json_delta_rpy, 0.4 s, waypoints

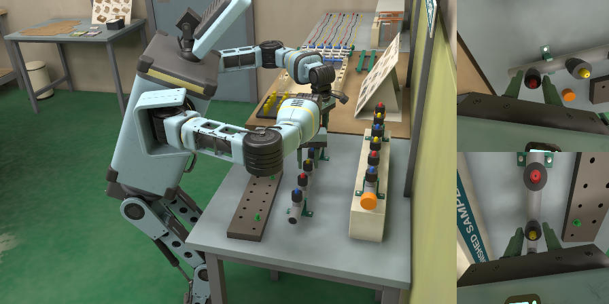R 465 -193 102, 0 0 -100, -100 5 0, 39. L 545 50 102, 1 0 -100, -71 -70 -1, 39. Base. Camera 295 -1405 855, -6 87 -49, 100 2 -8

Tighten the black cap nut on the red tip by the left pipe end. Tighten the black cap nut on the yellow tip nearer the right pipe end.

{"right": {"position": {"x": -0.2, "y": -0.6, "z": -0.2}, "rotation": {"roll": -0.3, "pitch": 0.1, "yaw": 50.1}}, "left": {"position": {"x": -0.3, "y": -0.1, "z": -0.2}, "rotation": {"roll": 0.0, "pitch": 0.1, "yaw": 49.6}}, "base": {"forward": 0.1, "left": 0.0, "turn_left": 0.0}}
